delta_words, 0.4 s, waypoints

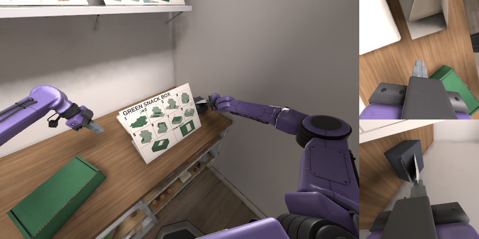R 196 472 669, -20 49 85, -32 -85 42, 0. L -381 434 373, 37 93 7, 21 -1 -98, 0. Base. Head -12 44. Camera 607, 0 69 72, 100 0 0

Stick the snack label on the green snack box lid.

R right 39 up 66 near 108 tipnear 7 cw 5 tipright 3 L up 1 near 1 tipaway 0 open 1 B500500500
